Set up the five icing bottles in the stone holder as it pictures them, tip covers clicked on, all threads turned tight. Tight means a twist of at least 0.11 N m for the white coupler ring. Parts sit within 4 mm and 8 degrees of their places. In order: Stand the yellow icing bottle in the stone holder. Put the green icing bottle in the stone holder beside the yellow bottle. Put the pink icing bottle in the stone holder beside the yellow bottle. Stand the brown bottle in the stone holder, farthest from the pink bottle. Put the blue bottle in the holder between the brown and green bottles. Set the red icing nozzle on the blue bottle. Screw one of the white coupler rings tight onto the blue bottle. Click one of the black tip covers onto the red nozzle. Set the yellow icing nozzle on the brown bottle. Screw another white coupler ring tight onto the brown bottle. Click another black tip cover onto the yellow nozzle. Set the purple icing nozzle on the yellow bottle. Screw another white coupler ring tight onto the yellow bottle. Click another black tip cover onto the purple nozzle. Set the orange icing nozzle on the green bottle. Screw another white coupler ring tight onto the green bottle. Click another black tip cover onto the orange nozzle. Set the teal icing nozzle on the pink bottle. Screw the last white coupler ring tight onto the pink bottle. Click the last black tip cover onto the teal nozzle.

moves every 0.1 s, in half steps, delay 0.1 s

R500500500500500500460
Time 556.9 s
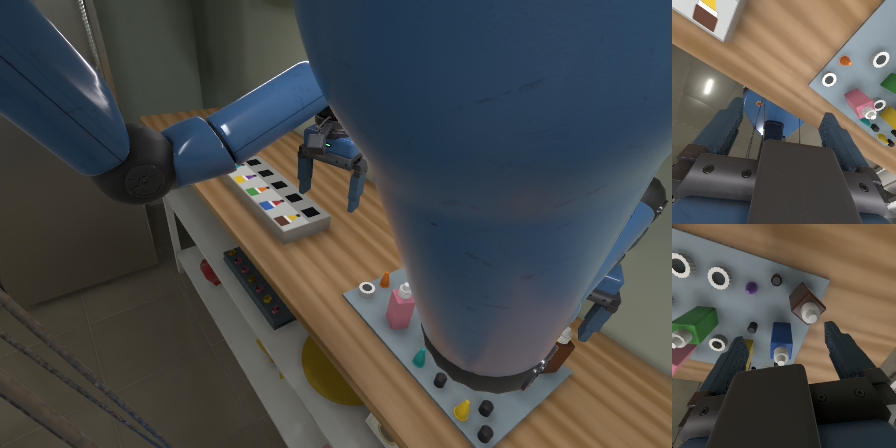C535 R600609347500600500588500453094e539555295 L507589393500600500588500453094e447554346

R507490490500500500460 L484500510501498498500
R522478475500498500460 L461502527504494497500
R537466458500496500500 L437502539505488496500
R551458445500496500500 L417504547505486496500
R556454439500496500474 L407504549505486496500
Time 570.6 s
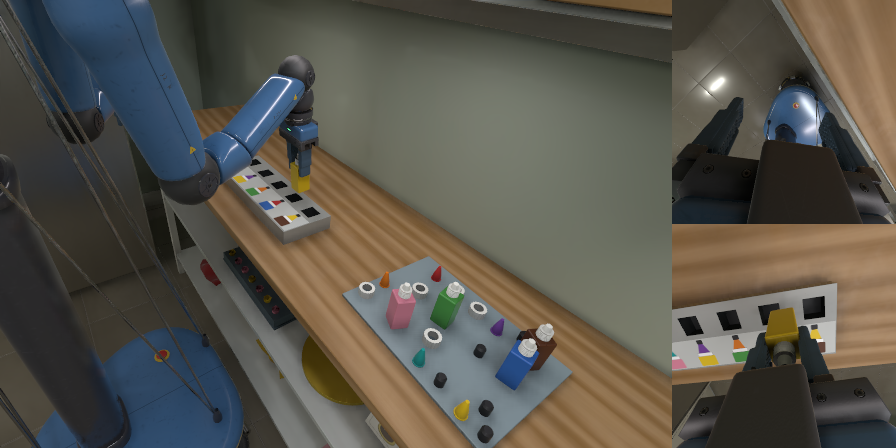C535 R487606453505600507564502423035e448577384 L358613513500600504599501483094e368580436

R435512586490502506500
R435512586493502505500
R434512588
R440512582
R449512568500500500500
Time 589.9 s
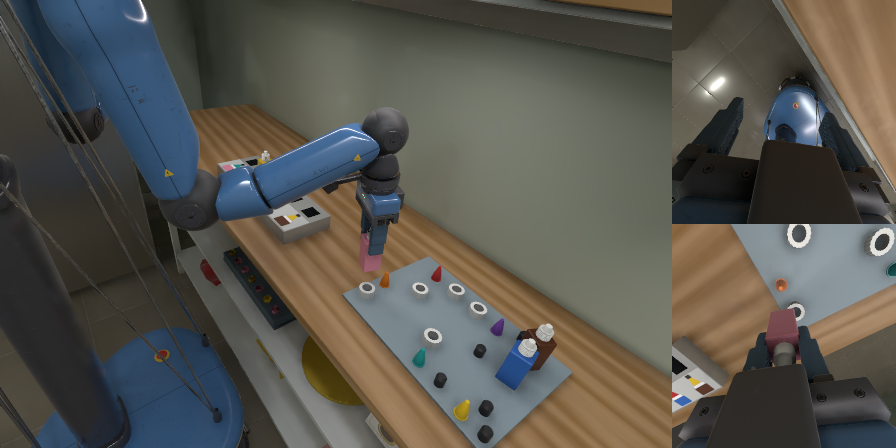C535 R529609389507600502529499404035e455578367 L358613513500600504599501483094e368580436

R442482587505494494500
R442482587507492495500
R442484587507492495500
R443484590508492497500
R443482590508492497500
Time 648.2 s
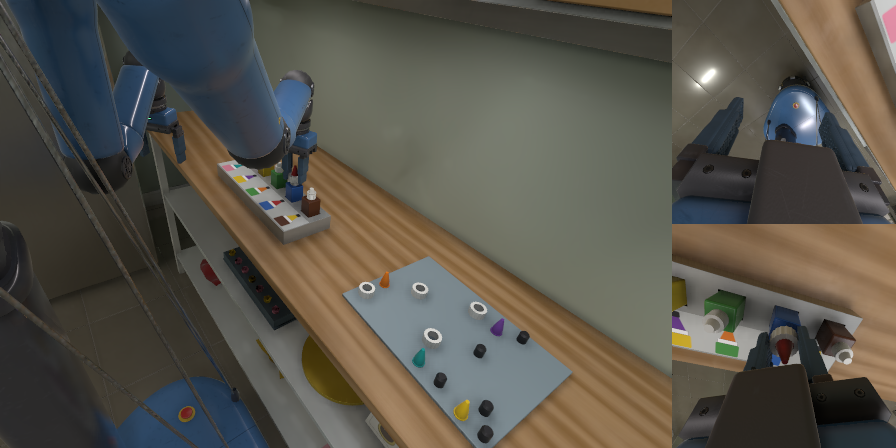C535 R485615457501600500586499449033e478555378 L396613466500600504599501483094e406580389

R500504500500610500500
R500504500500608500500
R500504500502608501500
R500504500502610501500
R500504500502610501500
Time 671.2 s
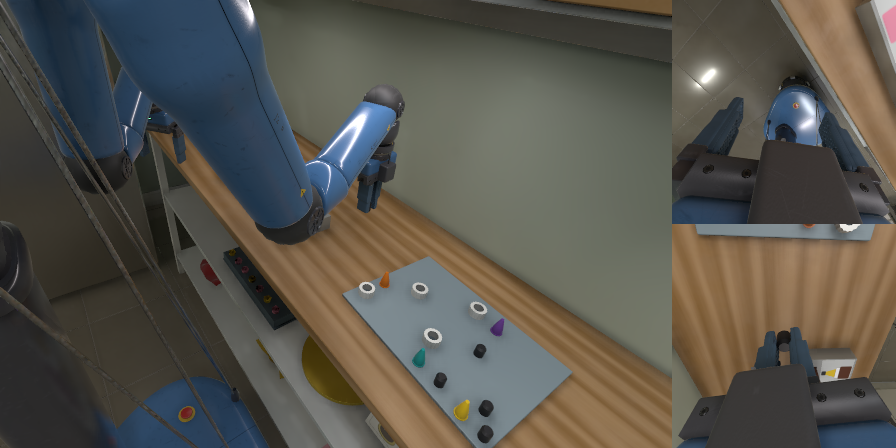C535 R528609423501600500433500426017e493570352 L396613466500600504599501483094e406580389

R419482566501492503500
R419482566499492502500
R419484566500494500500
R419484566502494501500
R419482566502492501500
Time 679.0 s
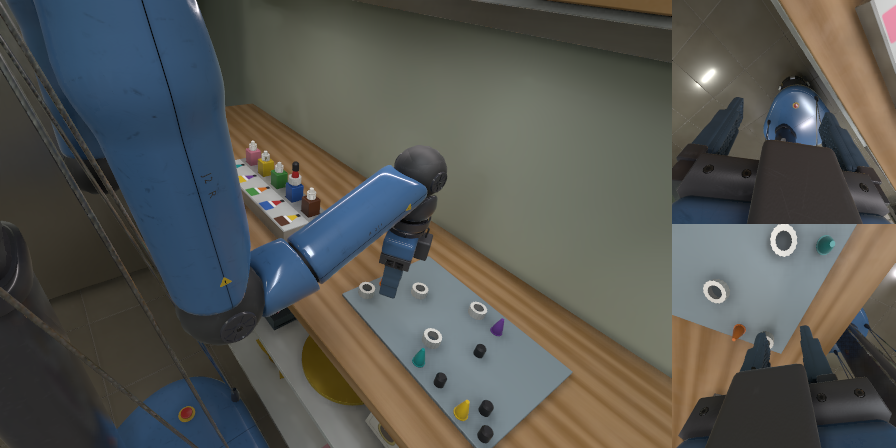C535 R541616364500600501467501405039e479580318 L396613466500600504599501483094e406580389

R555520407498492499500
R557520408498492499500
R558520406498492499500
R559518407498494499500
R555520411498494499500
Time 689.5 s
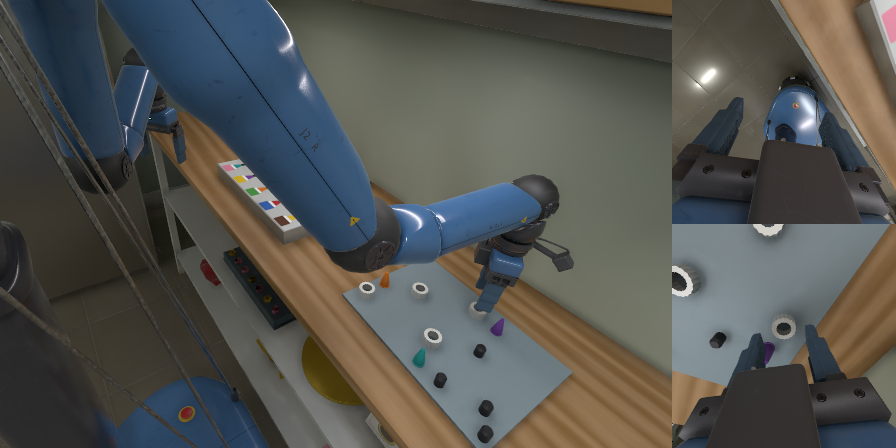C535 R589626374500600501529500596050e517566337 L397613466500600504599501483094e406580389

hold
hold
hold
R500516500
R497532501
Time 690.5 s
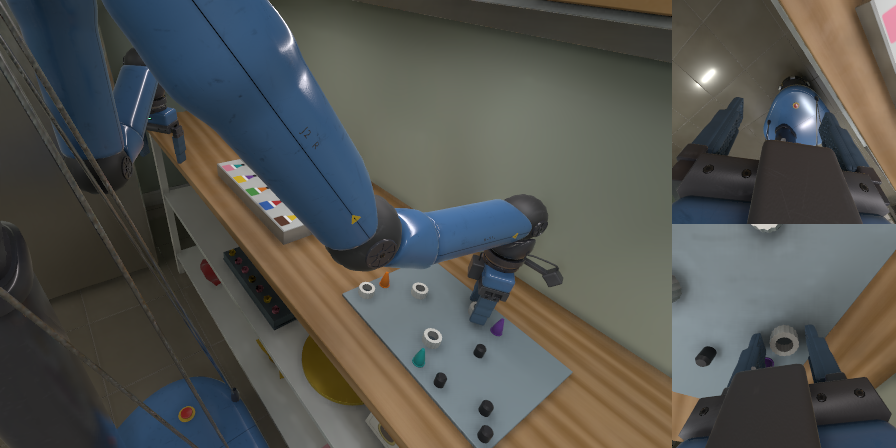C535 R588636374500600500529500596050e518565337 L396613466500600504599501483094e406580389

hold
hold
hold
R500500500500500500479
hold
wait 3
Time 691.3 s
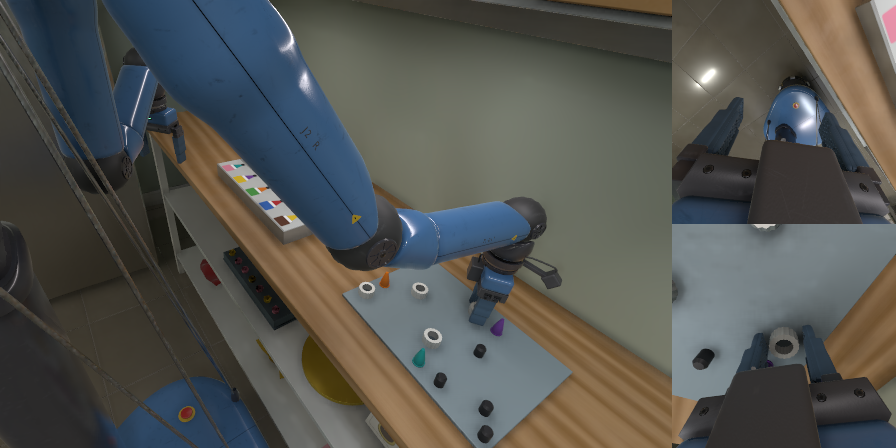C535 R588637374500600500529500596037e518565337 L396613466500600504599501483094e406580389

hold
R497496501500498500500
R483482511500490500493
R464468526498480499504
R442464542498472499500
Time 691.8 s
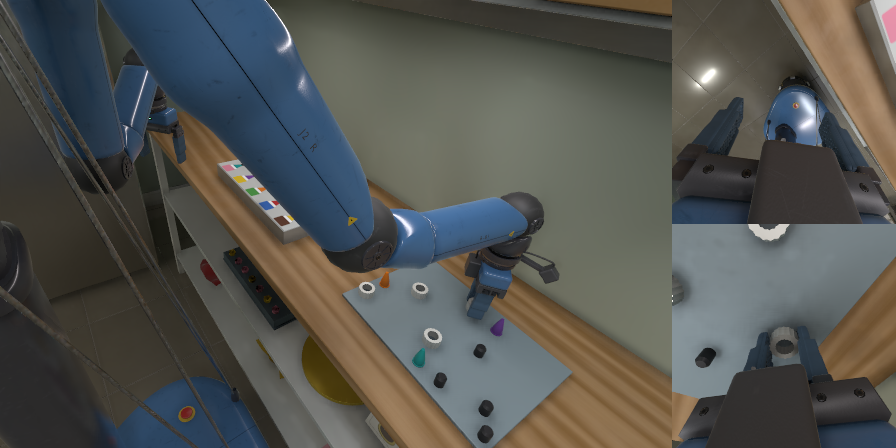C535 R586634376500600500524500597033e517566337 L397613466500600504599501483094e406580389

R428464553499466502500
R421468556499464502500
R421470558502464501500
R422472559502464501500
R422472559499464502500
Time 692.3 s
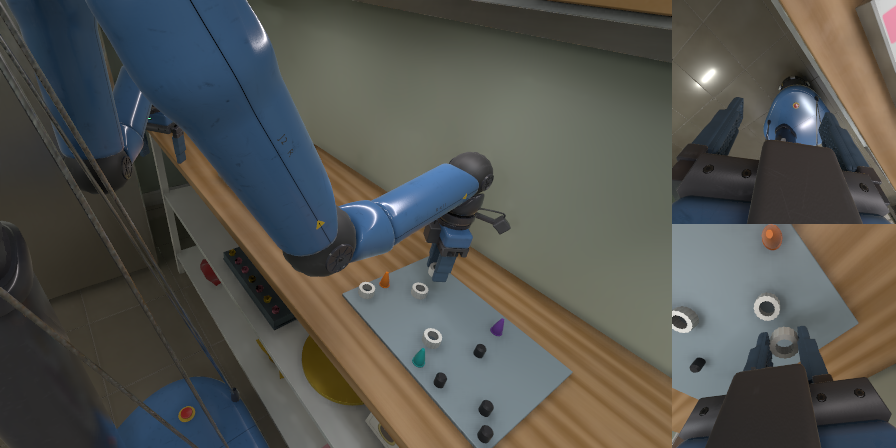C535 R566625391501600500491500600033e505571339 L396613467500600504599501483094e406580389

R421470558499464502500
R421470558502464501500
R421470558502466501500
R422470559499466502500
R422470559499464502500
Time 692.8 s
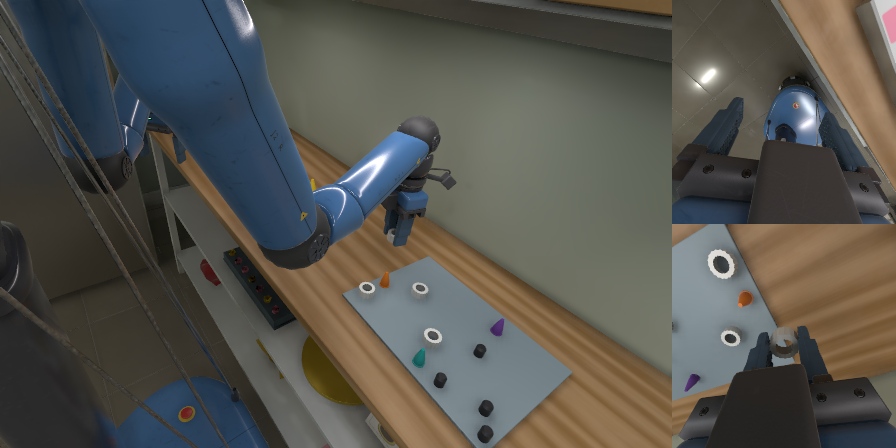C535 R543616407500600500458500591033e496572344 L396613466500600504599501483094e406580389

R422470559500464500500
R422472559500464500500
R421470558501464503500
R421470558501464503500
R421470558500464500500
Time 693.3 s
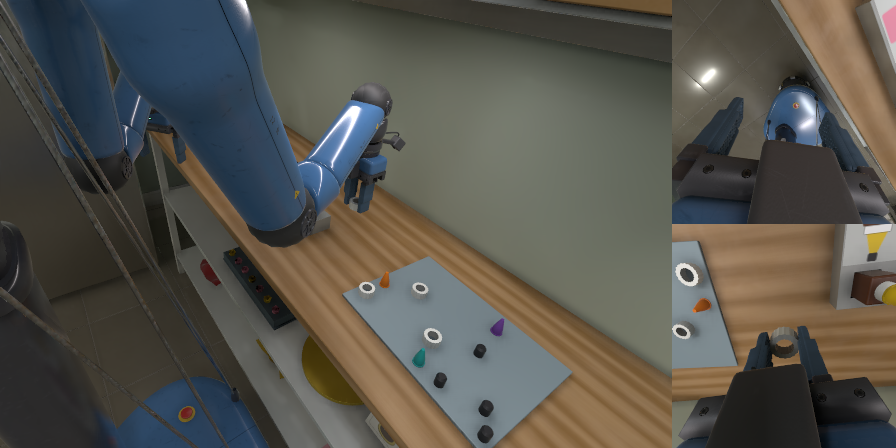C535 R522608423500600500430500571033e491571352 L396613466500600504599501483094e406580389

R422472559500466500500
R423474557500466500500
R433486551502470501500
R445498541502476501500
R464502526499484502500
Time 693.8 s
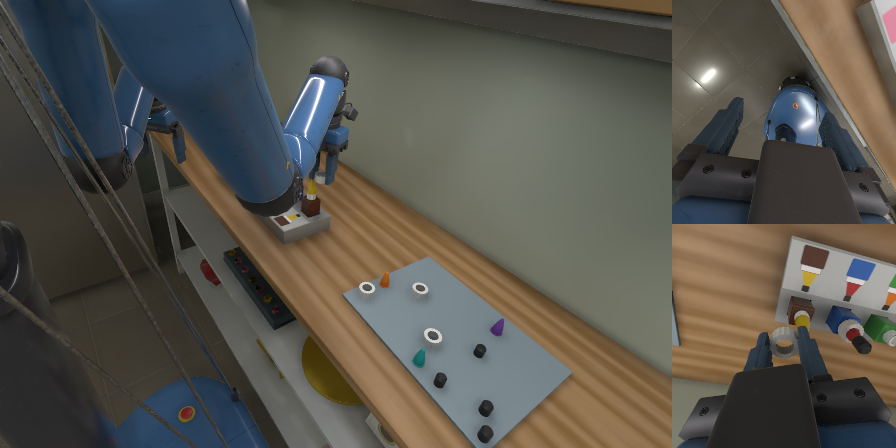C535 R501603438500600500411501546033e484566363 L396613467500600504599501483094e406580389

R479500514500490500500
R491500504502496501500
hold
hold
hold
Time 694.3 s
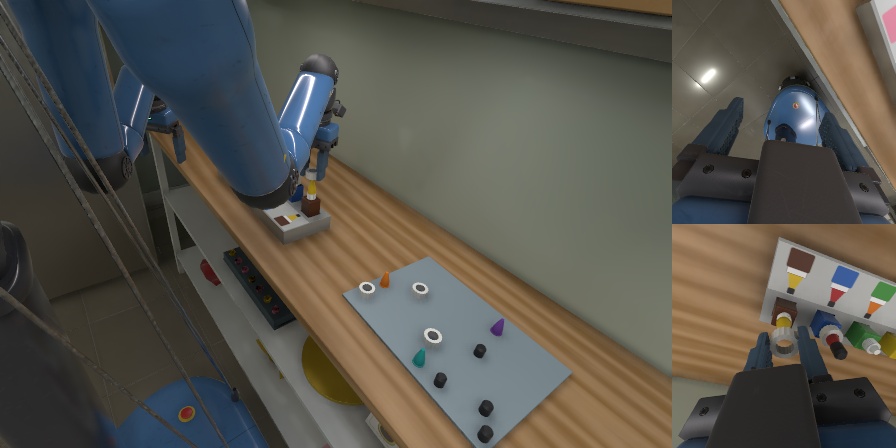C535 R497603441500600500408500540033e483564365 L396613466500600504599501483094e406580389

R500514500
R500530500
R500540500
R500540500
R500534500
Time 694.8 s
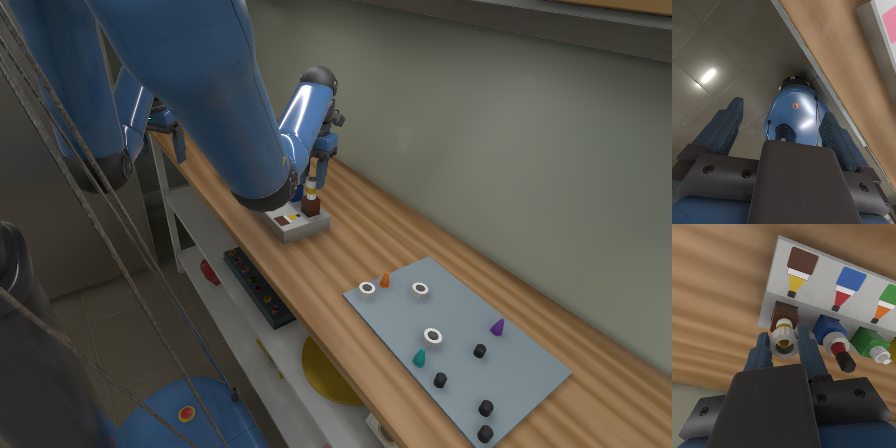C535 R497610441500600500408500540033e482565364 L396613466500600504599501483094e406580389

R500524500
R500514500
R500510500500508500500
R500506500500546500500
R500506500500588500500
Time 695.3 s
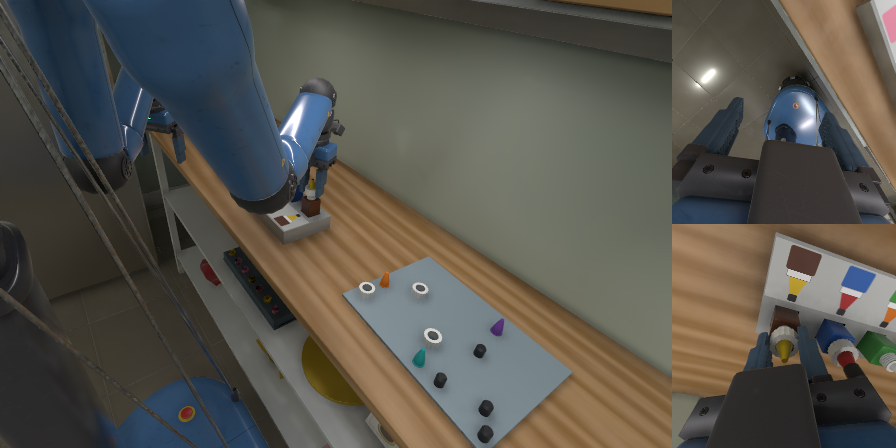C535 R497614441500600500411500546033e482565363 L396613466500600505599501483094e406580389

R500506500500606500500
R500506500498610499500
R501506498498610499500
R501506498500610500500
R501506498500612500500
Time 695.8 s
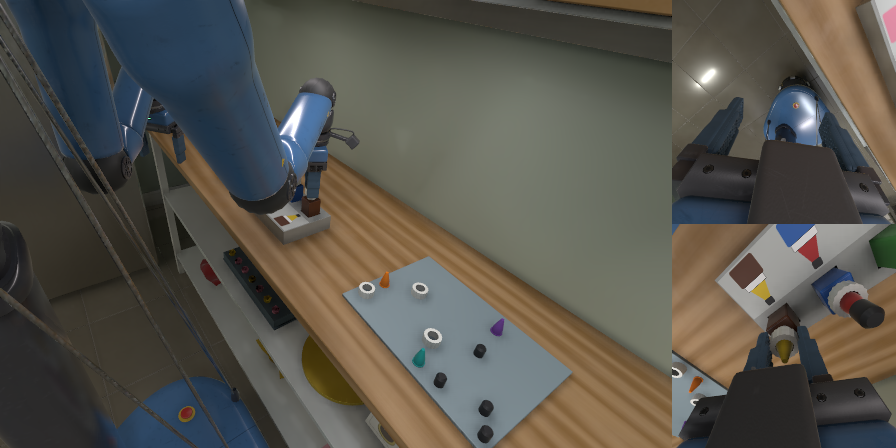C535 R497614441500600500491500600033e482565363 L396613466500600504599501483094e406580389

R501506498498612499500
R501506498497610501500
R501506498499610502500
R499506497500612500500
R499506497500612500500
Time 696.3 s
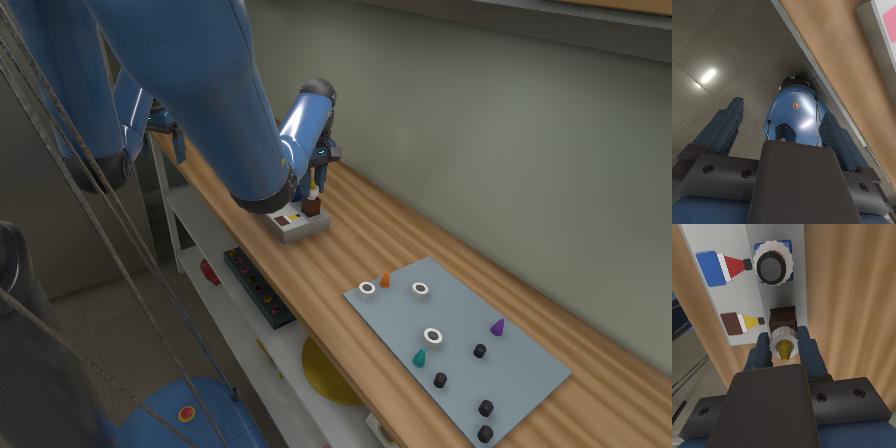C535 R497615442500600501581500558033e482565363 L396613466500600504599501483094e406580389

R499506497499610502500
R499506497499610502500
R499506497499610502500
R499506497499610502500
R499506497499612502500
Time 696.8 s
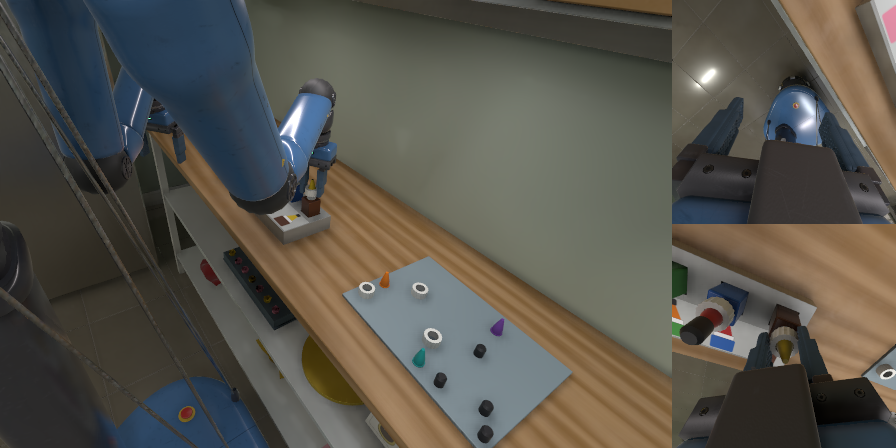C535 R497615441501600500591500459033e482566363 L396613466500600504599501483094e406580389

R499506497499612502500
R499506497499610502500
R498506499500610500500
R498506499500610500500
R498506499502610501500
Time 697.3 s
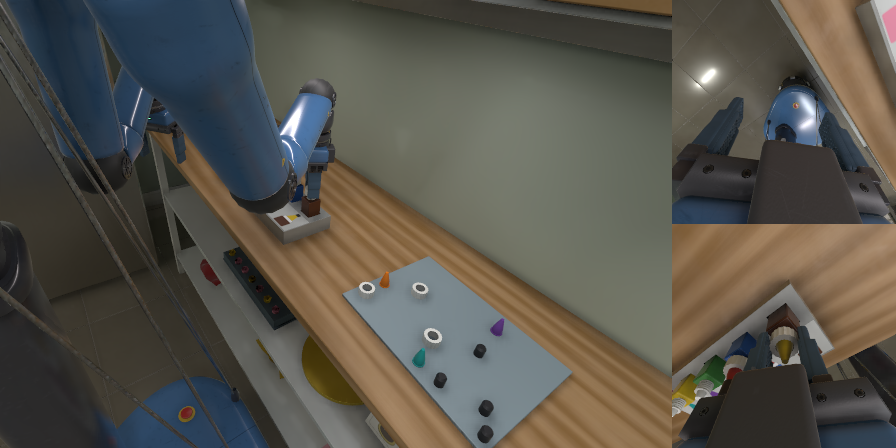C535 R498615441501600500510500401033e482565364 L396613466500600504599501483094e406580389

R498506499502612501500
R498506499500612500500
R498506499500610500500
R498506499500610500500
R500506500500610500500
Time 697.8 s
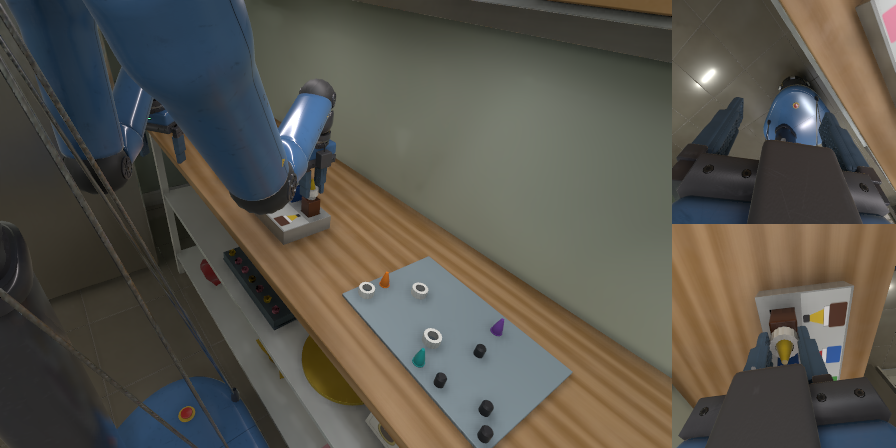C535 R497615441500600500419500441033e482565364 L396613466500600504599501483094e406580389

R500506500500604500500
R500506500500566500500
hold
hold
hold
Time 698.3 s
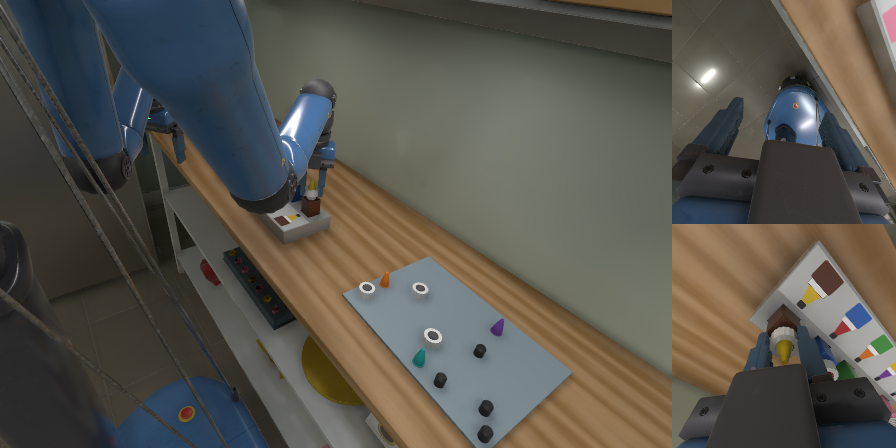C535 R497615441500600500400500496033e482565364 L396613466500600504599501483094e406580389

R500506500500502500510
R500506500500502500508
hold
hold
hold
hold
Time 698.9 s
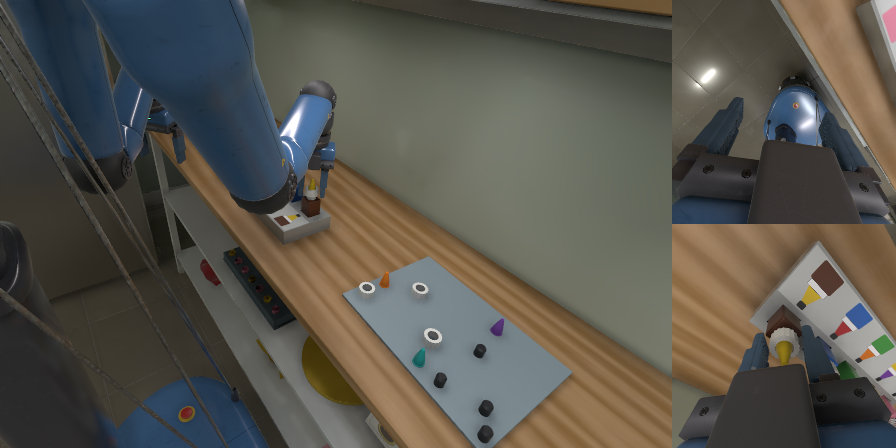C535 R497616441500600499400500497042e482566363 L396613466500600504599501483094e406580389

R500498500500474500500
R498498499500430500500
R498498499502402501500
R500500500502392501500
R502500501500390500500
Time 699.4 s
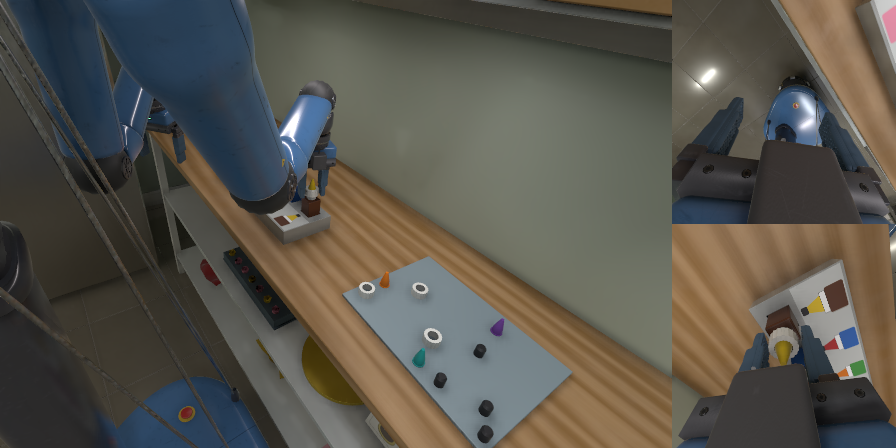C535 R497616441500600500411500454041e482566363 L396613466500600504599501483094e406580389

R502498501500390500500
R500498500500390500500
R500500500500392500500
R498500499500392500500
R500498500500390500500
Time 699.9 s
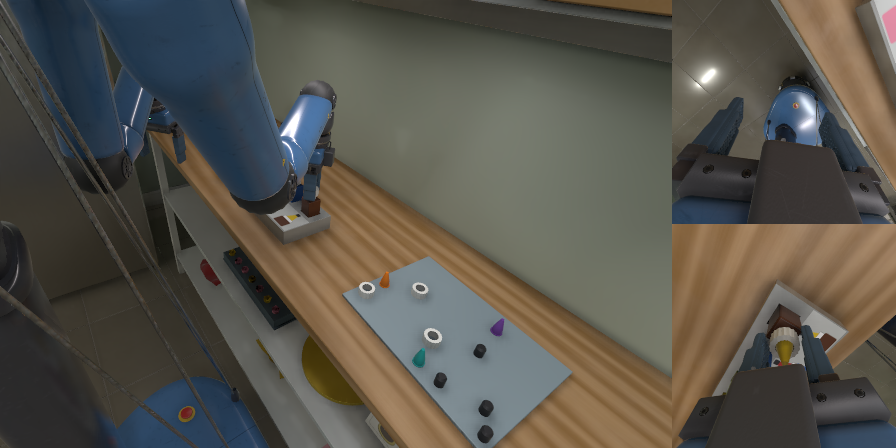C535 R497616441500600500495500400041e482565363 L396613467500600504599501483094e406580389

R500498500500390500500
R500500500500392500500
R500500500500392500500
R500500500500390500500
R500498500500390500500
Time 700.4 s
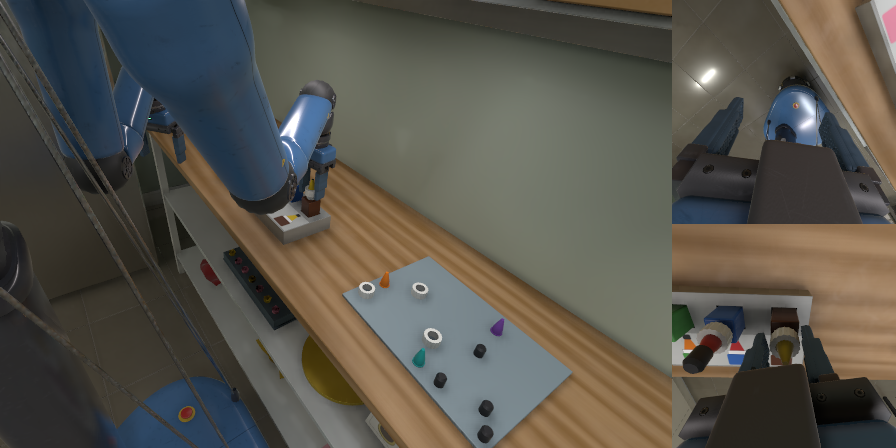C535 R497616441500600500584500445041e482566363 L396613466500600504599501483094e406580389

R500498500500392500500
R500498500500392500500
R500500500500390500500
R500500500500390500500
R500498500500390500500
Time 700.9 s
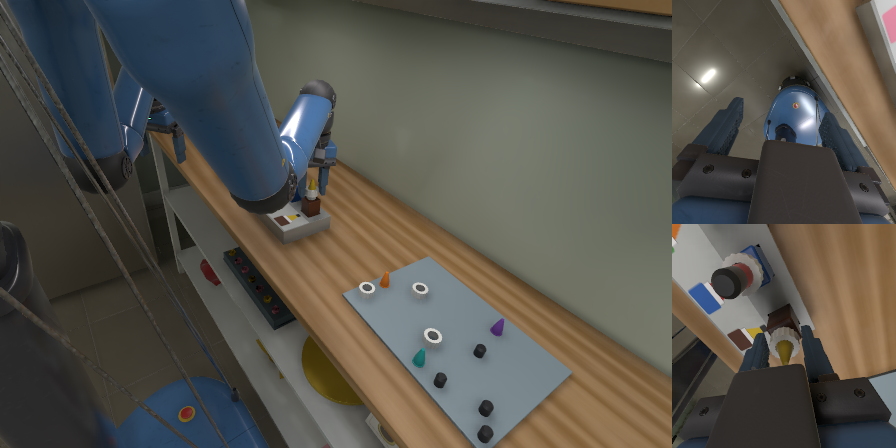C535 R497615441500600500589500545041e482565363 L396613466500600504599501483094e406580389

R500498500500390500500
R500500500500392500500
R500500500500416500500
R500498500500460500500
hold
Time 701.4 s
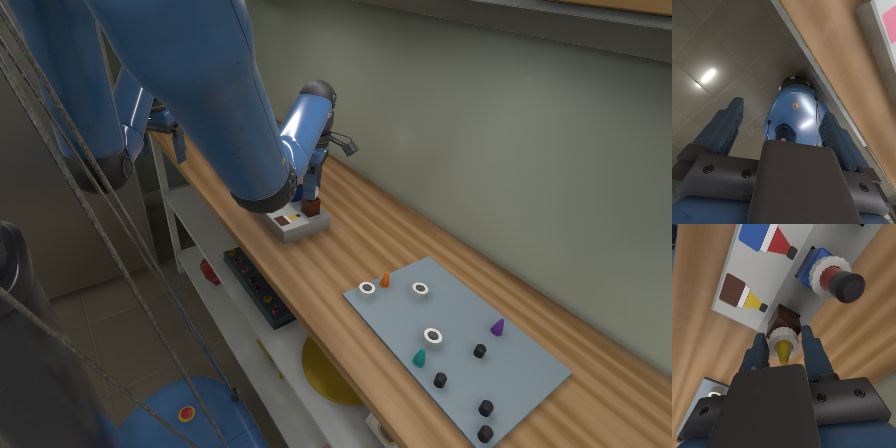C535 R497615442500600500513500599041e482565364 L396613466500600504599501483094e406580389

R501500498
hold
R500500500500500500500
R500500500500500500487
hold
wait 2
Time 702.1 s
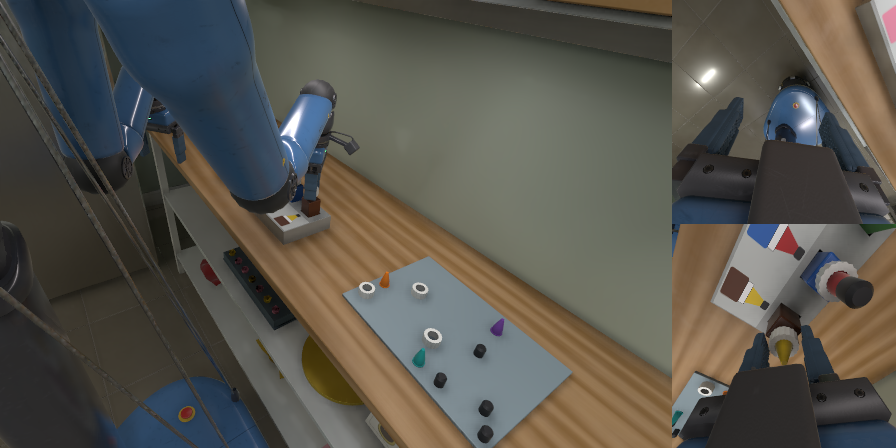C535 R497615441500600500509500600041e482565364 L396613466500600504599501483094e406580389

hold
hold
R500498500500508500500
R500500500500546500494
R500500500500586500500
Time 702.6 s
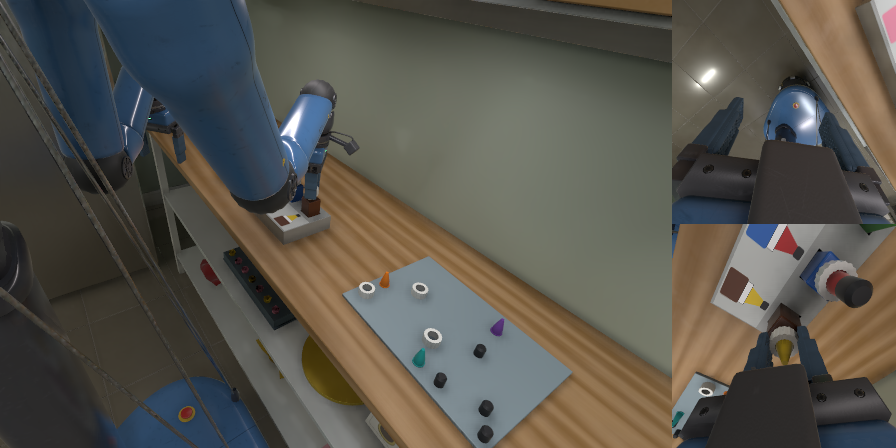C535 R498615441500600500512500599033e482565364 L396613466500600504599501483094e406580389

R498500499500604500500
R498500499500610500500
R498500499500610500500
R500500500500610500500
R500500500499608502500
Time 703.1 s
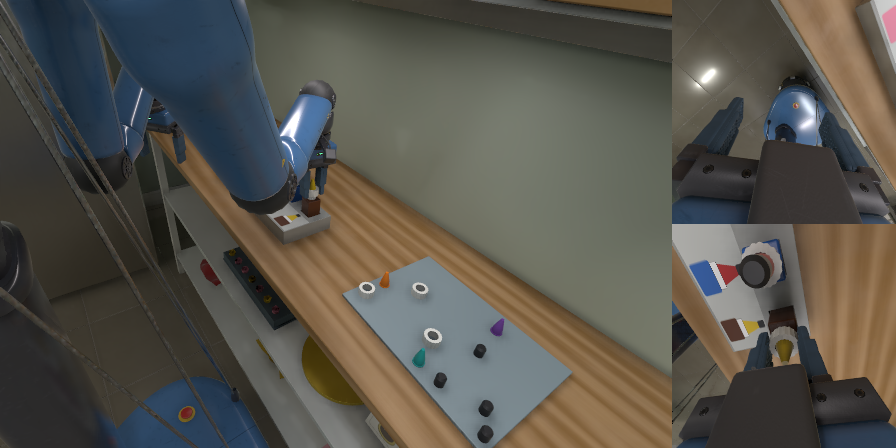C535 R497615442501600500587499549033e482566363 L396613466500600504599501483094e406580389

R500500500500608500500
R500500500500610500500
R500502500500610500500
R500502500500610500500
R500502500500610500500
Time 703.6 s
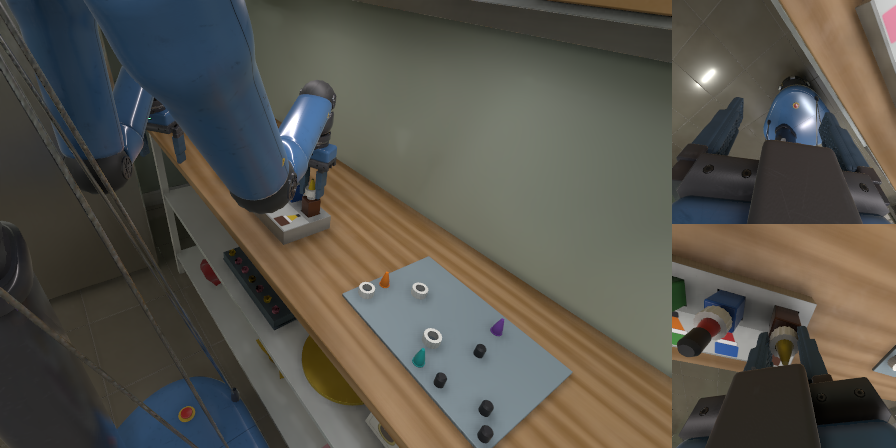C535 R497616442500600500586500449033e482565364 L396613466500600504599501483094e406580389

R500502500502610501500
R500502500500608500500
R500502500500608500500
R500502500500610500500
R501502498500610500500
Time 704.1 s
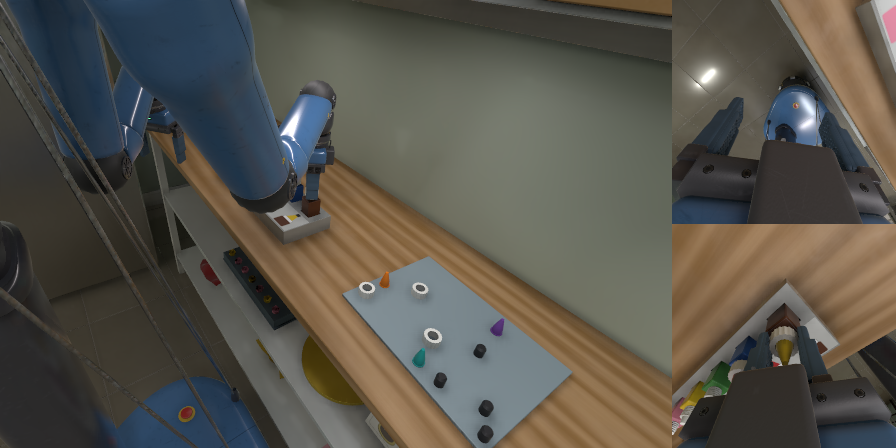C535 R497616442500600500500500400033e482565364 L396613466500600504599501483094e406580389

R501502498500610500500
R501502498500608500500
R501504498500608500500
R501504498500610500500
R501504498500602500500
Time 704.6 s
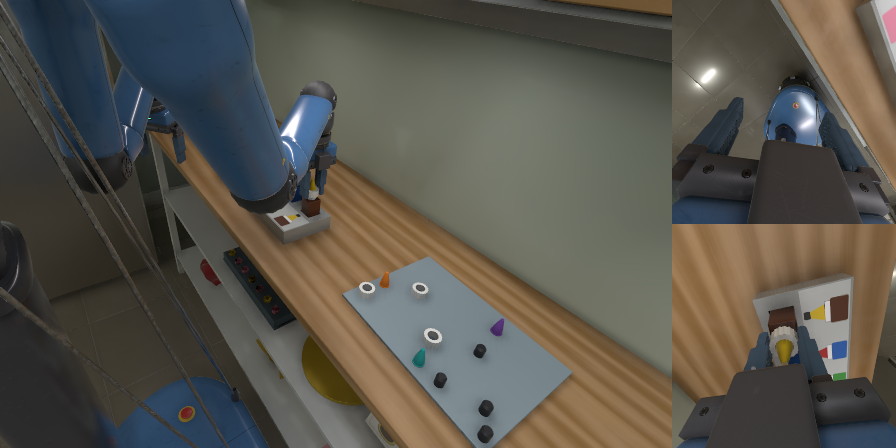C535 R497616442500600500414500450033e482565364 L396613466500600504599501483094e406580389

R501504498498564499500
hold
hold
hold
R501502498500500500510
R501502498500500500508
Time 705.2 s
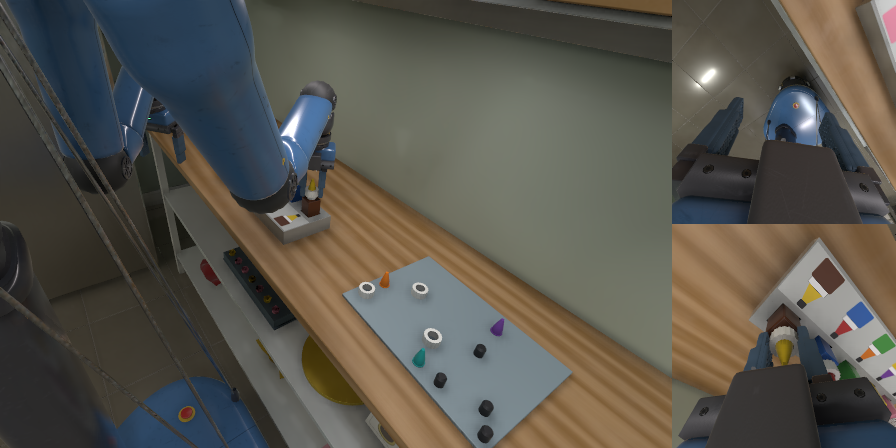C535 R497616442500600500400500497033e482565364 L396613466500600504599501483094e406580389

hold
hold
hold
hold
R498500499500474500500
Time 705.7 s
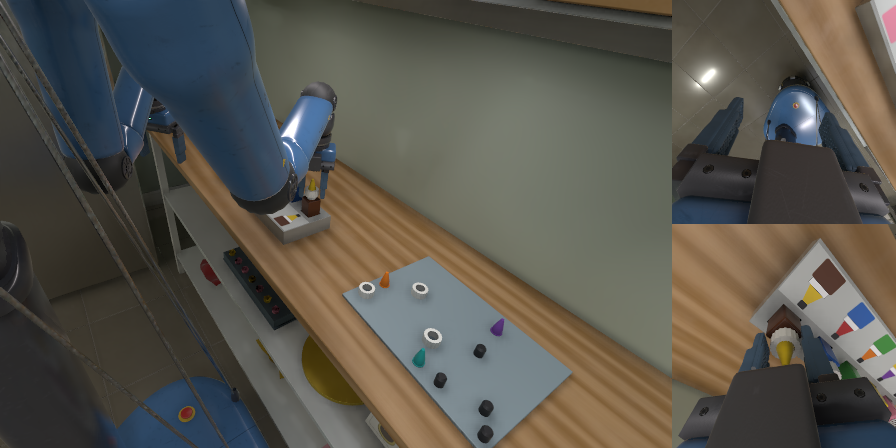C535 R498616441500600500400500497041e482566363 L397613466500600504599501483094e406580389

R498500499500430500500
R500500500500400500500
R500498500500392500500
R500498500500392500500
R500498500500392500500
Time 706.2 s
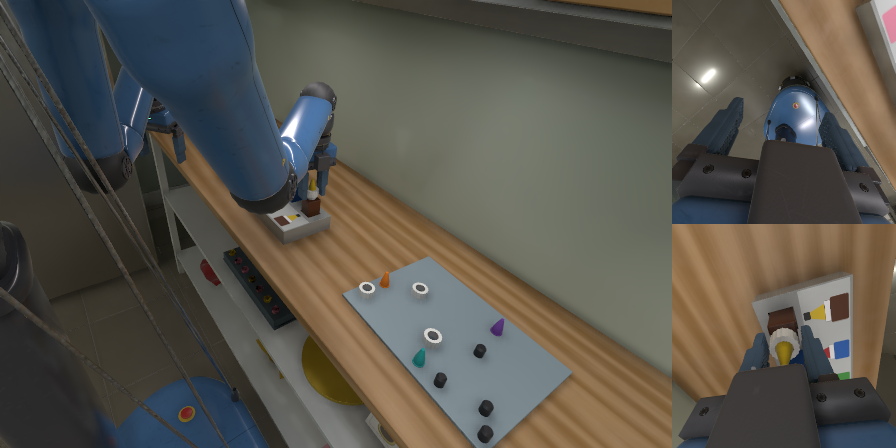C535 R497616441500600500423500436041e482565364 L396613466500600504599501483094e406580389

R500500500500390500500
R500500500502390501500
R500498500500390500500
R500498500500392500500
R500500500500392500500
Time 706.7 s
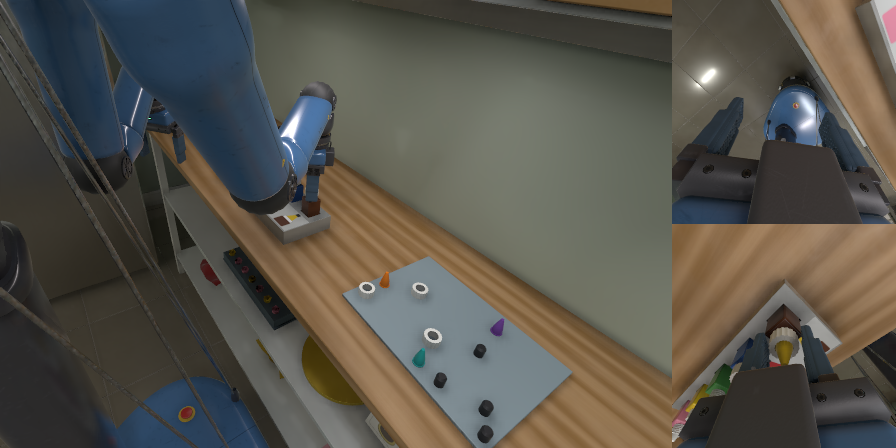C535 R497616441500600500516500401041e482566363 L396613466500600504599501483094e406580389

R500500500500390500500
R500498500500390500500
R500498500500390500500
R500500500500392500500
R500500500500392500500
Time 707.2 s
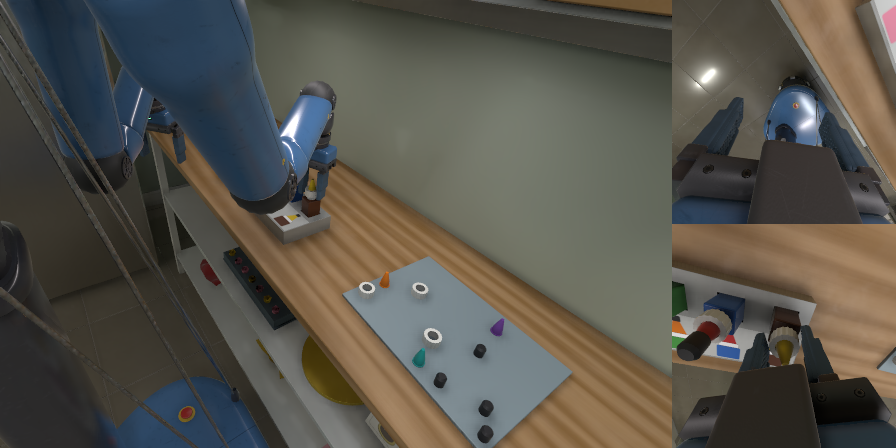C535 R497616442500600500593500464041e482565363 L396613466500600504599501483094e406580389

R500498500500390500500
R501498498500390500500
R501500498500392500500
R498500499500392500500
R498498499500390500500
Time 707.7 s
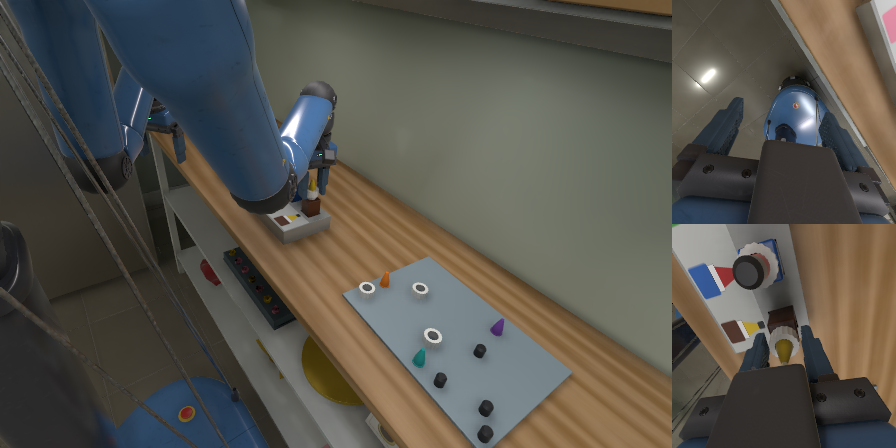C535 R498616441500600500578500562041e482566363 L396613466500600504599501483094e406580389

R500498500500390500500
R500500500500416500500
R500500500500462500500
R500500500500490500500
hold
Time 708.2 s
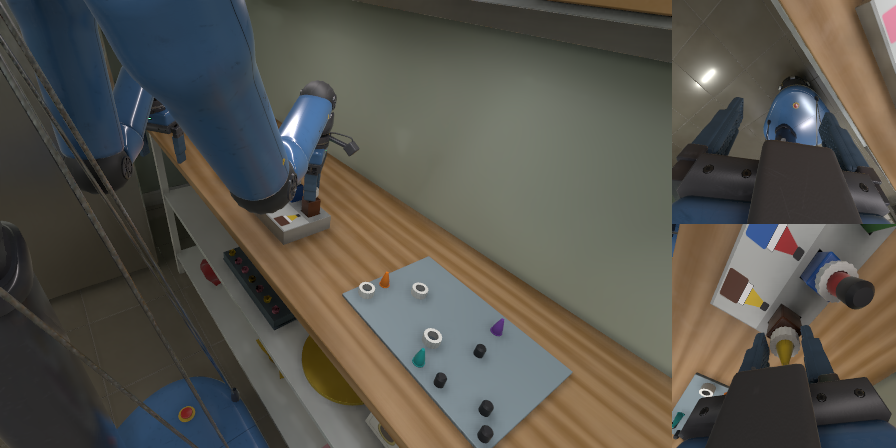C535 R497616441500600500510500600041e482565364 L396613466500600504599501483094e406580389

hold
R500498500500502500488
hold
hold
hold
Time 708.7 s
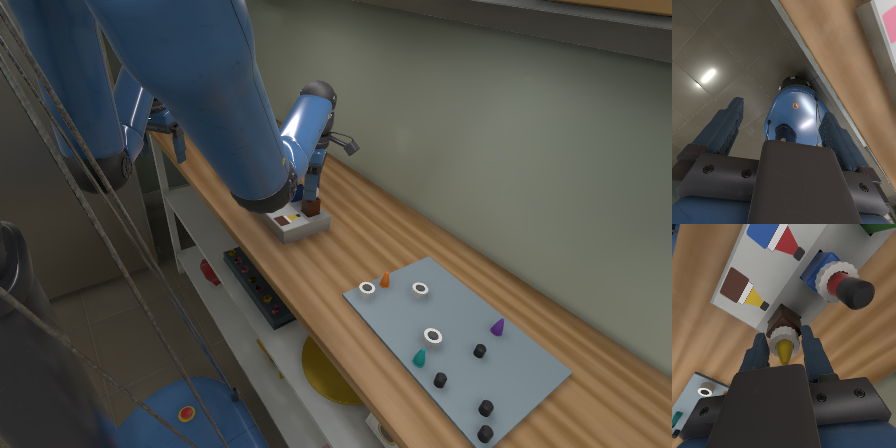C535 R497616442500600500510500600041e482565364 L396613466500600504599501483094e406580389

hold
hold
R500500500500524500500
R500500500500568500495
R500500500501598498500
